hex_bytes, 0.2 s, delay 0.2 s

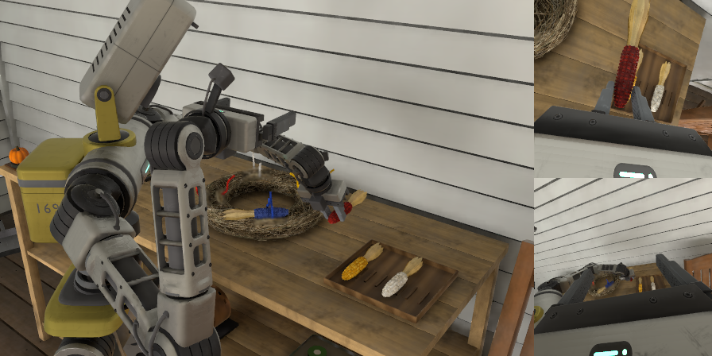R -19 282 865, 49 7 87, 87 4 -49, 110. L 170 692 1282, 38 86 35, 83 -14 -54, 31. Base. Camera 864, 0 42 91, 100 0 0

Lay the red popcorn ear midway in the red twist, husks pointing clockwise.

8008008008008008000008A95A67F4854827768D22800800800
